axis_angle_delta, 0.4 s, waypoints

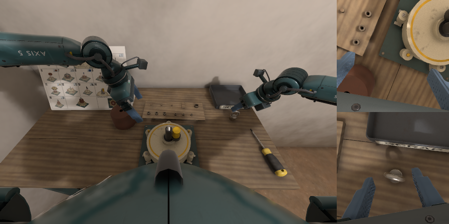R 490 -318 91, 38 13 -91, 34 -94 0, 56. L 422 108 163, 4 -31 -95, -99 -16 2, 110. Base. Head 0 49. Camera 108 0 491, 66 0 -75, 0 -100 0

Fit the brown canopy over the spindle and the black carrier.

right position: 0.0 0.0 0.0
left position: 6.6 10.5 -5.1; rotation: -0.67 -0.16 0.73 10.3
base: 0.0 0.0 0.0
